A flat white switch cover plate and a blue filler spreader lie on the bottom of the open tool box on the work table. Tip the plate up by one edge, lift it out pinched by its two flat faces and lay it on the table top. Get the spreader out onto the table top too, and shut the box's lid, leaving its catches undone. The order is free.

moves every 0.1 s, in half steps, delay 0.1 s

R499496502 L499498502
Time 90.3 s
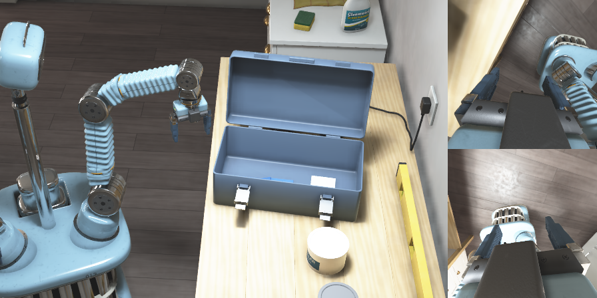C542 R342866543500600500406500465094e298839601 L476859666500600500407500464094e405835676

R499492502 L499492502
R499480502e500482500 L499480502e500482500
R498462501e499464502 L498462501e498464499
R498446501e500452500 L498446501e500452500
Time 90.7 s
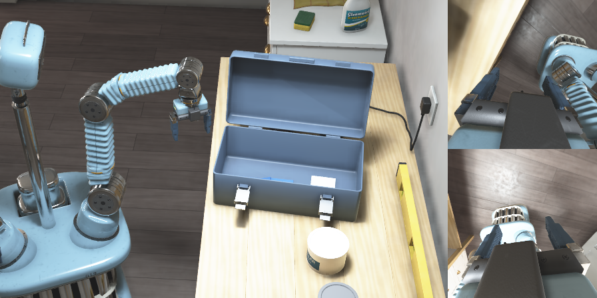C542 R342864543500600500406500465094e298838601 L477857666500600500406500465094e405834676

R498440501e503454497 L498440501e504454499
R499444502e503454497 L500444500e504454499
R499448502e502454499 L499448502e502454501
R499454502e500454500 L499454502e499454502
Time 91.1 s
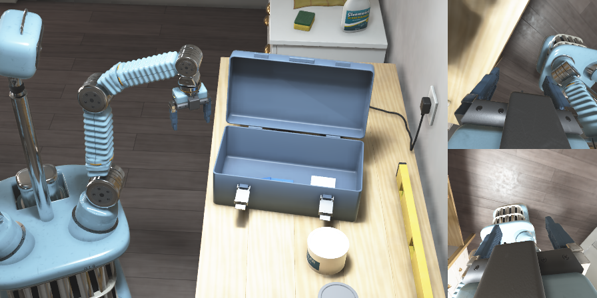C542 R342853543500600500406500465094e299829601 L476846666500600500406500465094e406825676

R498458501e498454501 L499456502e498454501
R498468501e494454505 L499468502e492456500
R499482502 L498482501
hold
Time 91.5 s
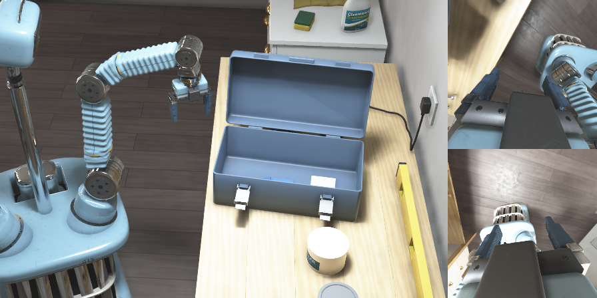C542 R342846543500600500406500465094e298820601 L477839666500600500407500465094e405816676

hold
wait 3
L499496502
L504496501501496496500
L508496500504488493500e497500510
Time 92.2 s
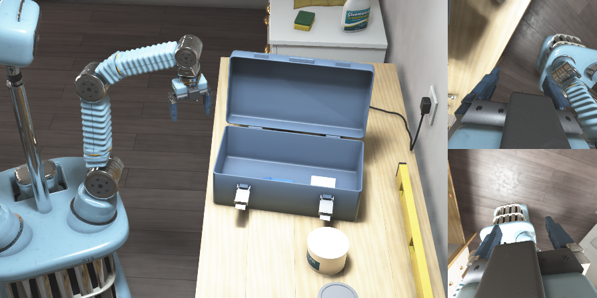C542 R342846543500600500406500465094e298819601 L476839666500600500407500465094e405815676

L514494496506480487500e497502518
R498496501 L521492494506472479500e497504524
L528488490506466473500e496506528
L534480483504460466500e499506533
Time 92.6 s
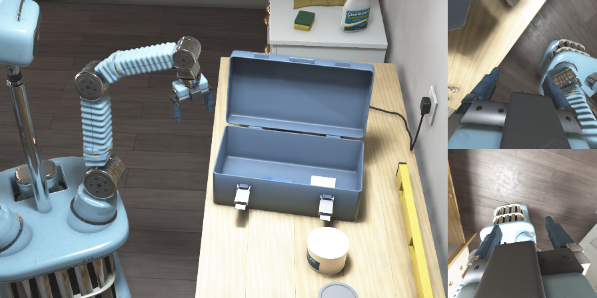C542 R342846543500600500406500465094e298819601 L479839665508600504412509454094e405815679

L540474476497458460500e500508535
L543466469491456453500e501510540
L542458462482456449500e504512543
L538448455474458448500e508512544
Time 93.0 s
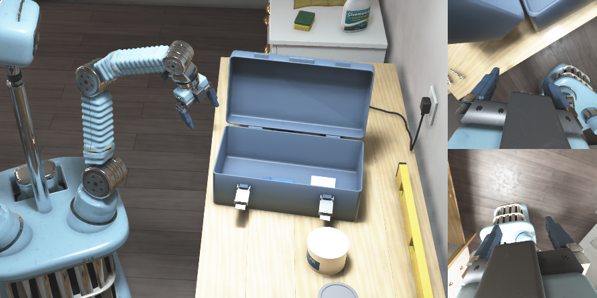C542 R342846543500600500406500465094e298819601 L487835661532594509434529431094e405816686

L534442449465462448500e510514543
L528436446458466450500e513514541
L520434446453472455500e514516537
L511434449453480461500e515514534
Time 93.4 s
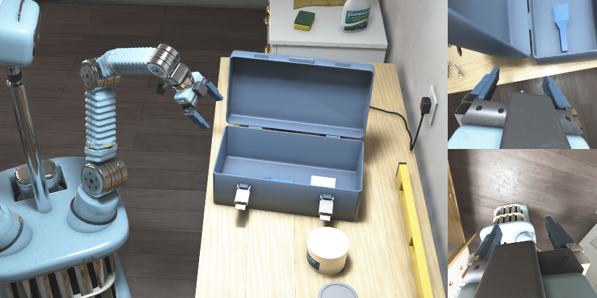C542 R342846543500600500406500465094e298819601 L494824651561579503466529411094e407819694

L505440454456486466500e514514529
L501448463462490474500e514510523
L498460472470494481500e509508517
L496472484483496489500e507504511
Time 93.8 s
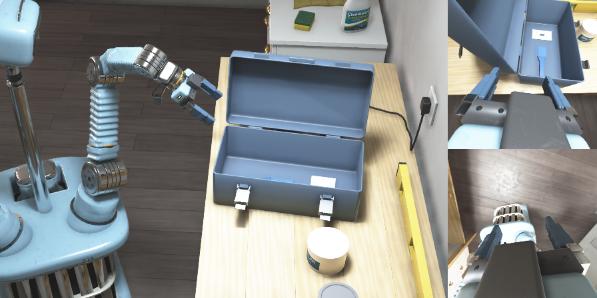C542 R342846543500600500406500465094e298819601 L496813641577562490481507402094e410821699

L498486493491498495500
hold
hold
hold
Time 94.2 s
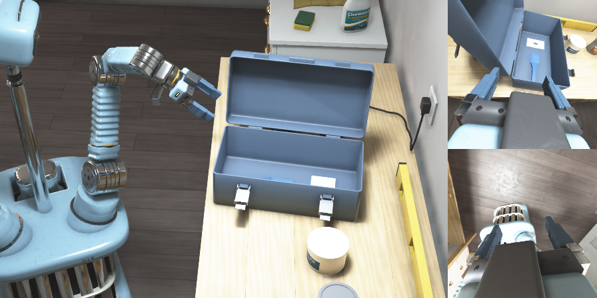C542 R342846543500600500406500465094e298819601 L496810639581558486483500401094e411822700

hold
hold
L497496503
hold
L497496503
L499496504
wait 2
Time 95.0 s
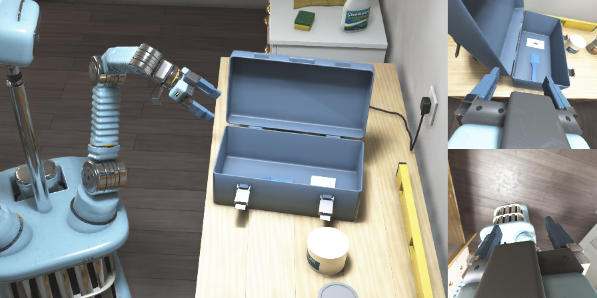C542 R342846543500600500406500465094e298819601 L496809639581558486483500401094e411822700

L497506482501500502500
L503516461502498509493
L529532444502498513500
L559542442502498515493
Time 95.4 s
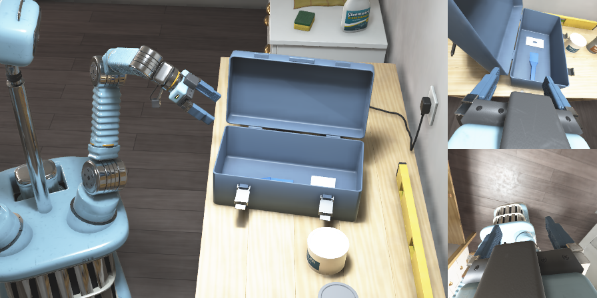C542 R342846543500600500406500465094e298819601 L496811636579559487483500401088e412821698

L584546448502500515500
L597542455502500515493
L603536462502500515500
L604532464502500513493
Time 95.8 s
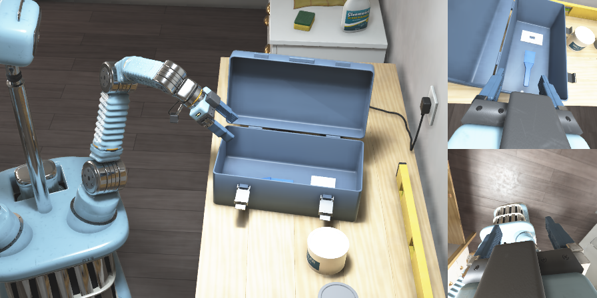C542 R342846543500600500406500465094e298819601 L510820625572568488484500401074e423818685

L606532465503500511500
L607536463502502509493
L603540464
L601544461499502502493
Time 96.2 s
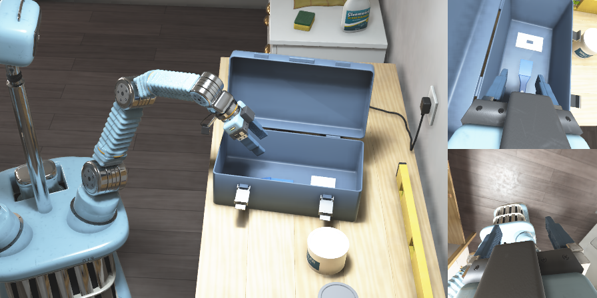C542 R342846543500600500406500465094e298819601 L531827617566575490484500401060e437820668

L598550464499502498500
L596556466499502496493
L592560471498502491500
L585560473498502491493
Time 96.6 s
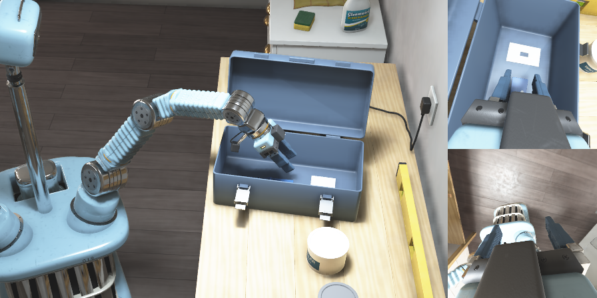C542 R342846543500600500406500465094e298819601 L551838610565575489483500401046e451827654

L566554480
L548544487499500498493
L524534495
L511528499501500498493
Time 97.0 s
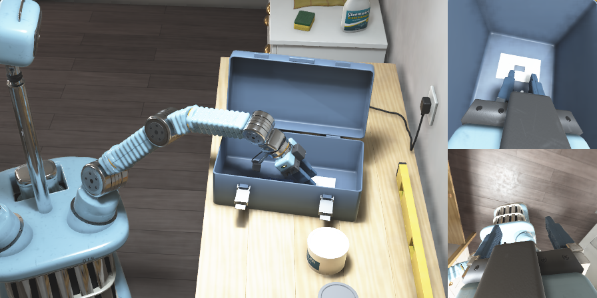C542 R342846543500600500406500465094e298819602 L565850605567573488482500402032e459835648

L500524500
L498520499500500500493
L498512501
L498502501500500500494
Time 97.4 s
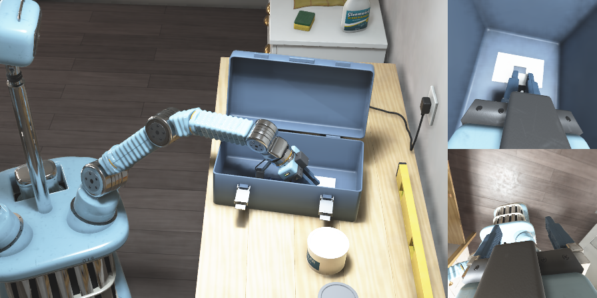C542 R342846543500600500406500465094e298819602 L567856605568573488482500402018e459834648

L498502501500500500500
hold
hold
L491500516
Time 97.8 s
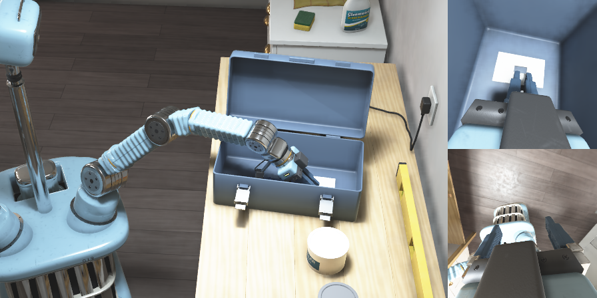C542 R342846543500600500406500465094e298819601 L567856605568572488482500402012e459834649

L482500532
L473500548
L471500550
L471500550
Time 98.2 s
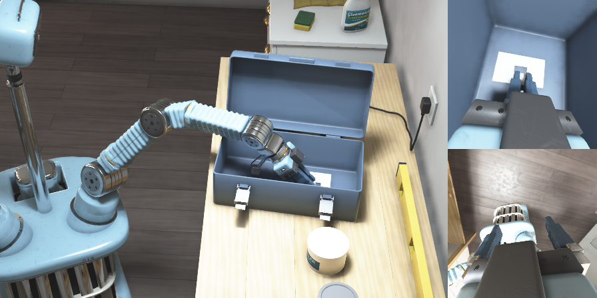C542 R342846543500600500406500465094e298819601 L564856611568572488482500402012e455830654

L474498540
L486490506502504501500
L496484465502508501500
L503484432502510499500
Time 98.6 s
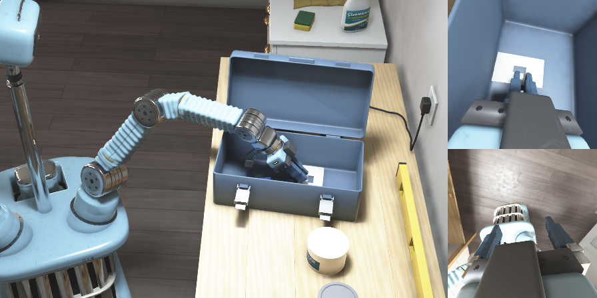C542 R342846543500600500406500465094e298819601 L560855615568572487481500402012e450826660

L507490421502512499500
L506494424505512497500
L505498435503512497500
L502506459503508497500
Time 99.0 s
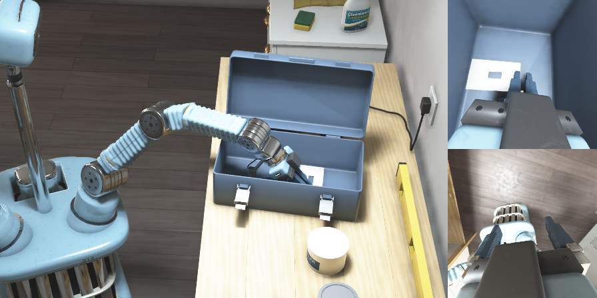C542 R342846543500600500406500465094e298819601 L561854601567572484473503404012e455830652

L500514485502502499500
L500510506502492499500
L503504518502486499500
L504498522500482500500
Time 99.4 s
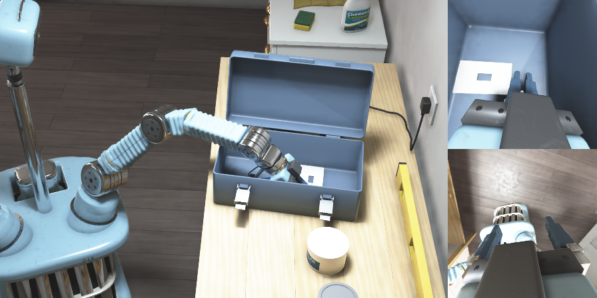C542 R342846543500600500406500465094e298819602 L562857598568572486474505404012e456832649

L504496520500484500500
L502496513500490500500
hold
hold
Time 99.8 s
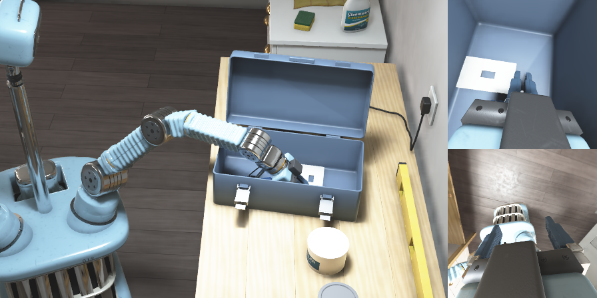C542 R342846543500600500406500465094e298819602 L563857600569572491482505402011e456832647

L498496506
hold
L498492506502500499500
L498486506505500497500
L498476506510500495500
L498466508515500490500
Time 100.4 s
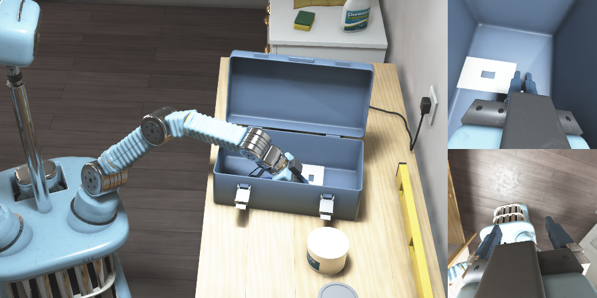C542 R342846543500600500406500465094e298819602 L563856600569572492482506402011e456832647

L499458510520500489500
L500454515522500488500
L501450519525500486500
L501450523525502485500
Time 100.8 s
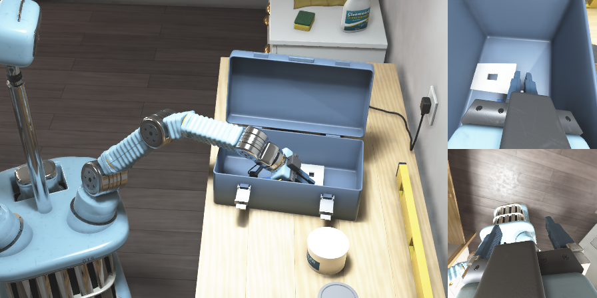C542 R342846543500600500406500465094e298819602 L563850601574567500483518403011e456833644

L502452530527502485500
L504454535528504483500
L505458541530504484500
L505462545529504486500
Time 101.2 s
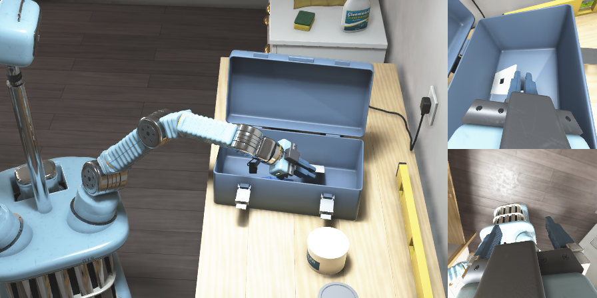C542 R342846543500600500406500465094e298818602 L563841606581559509484537409011e454832644

L507468548528502490500
L506474550528500491500
L505480545524500495500
L507486542522500496500
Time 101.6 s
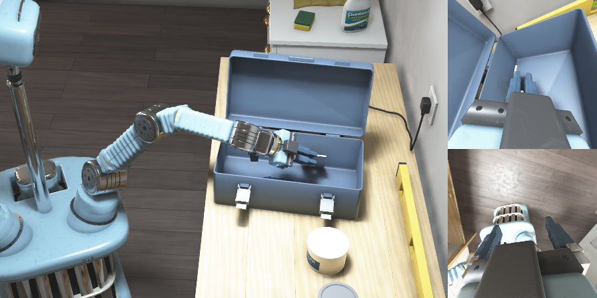C542 R342846543500600500406500465094e298819602 L565834614585549518486555418012e451829647

L505490533515500498514
L503490524
L501488517502498501518
L499484512
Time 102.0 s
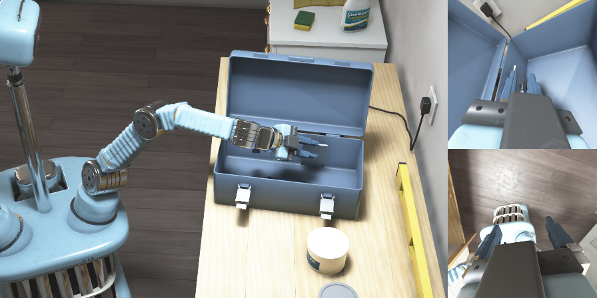C542 R342846543500600500406500465094e298819601 L566832621586545523487564424026e451828649

L499488510500500500500
hold
hold
hold
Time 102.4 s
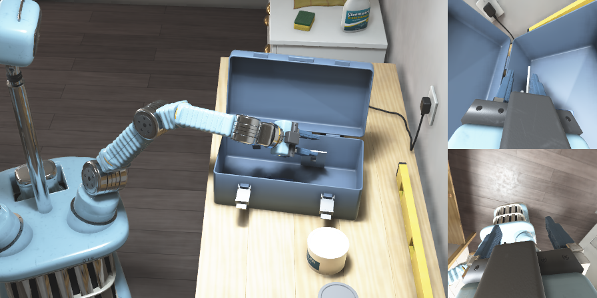C542 R342846543500600500406500465094e298819601 L566831622586545523487564424037e451828649

hold
hold
hold
L496494499
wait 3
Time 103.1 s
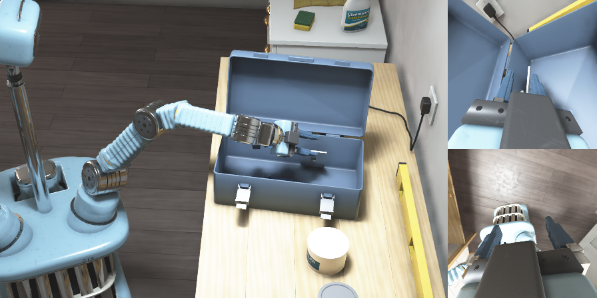C542 R342846543500600500406500465094e298819601 L566831622586545523487564424037e451828649

L499510498498500499494
L500524494496500501500
L499534489494500500493
L498534487494500500493
L498530487496500501500
